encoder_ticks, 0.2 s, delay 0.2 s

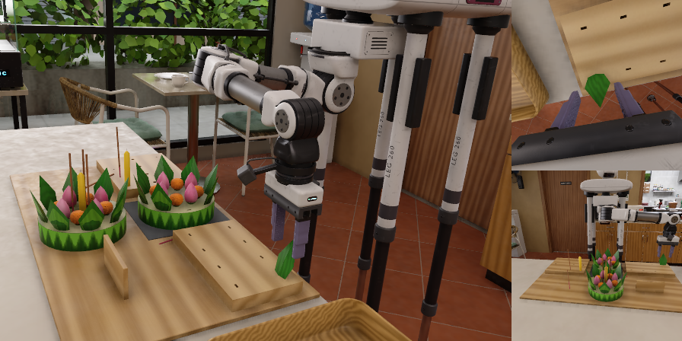R joints 0 101 -94 91 -78 86 92, 622 393 97, -1 -1 -100, -3 -100 1, 58. Torso joints 629. Base. Camera 1108 1036 517, -50 -79 -34, -85 52 6
2050,3203,980,3089,1159,3031,3099,58,629,0,0,2048

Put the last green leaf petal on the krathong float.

2048,3179,955,3097,1134,3004,3098,58,629,0,0,2048
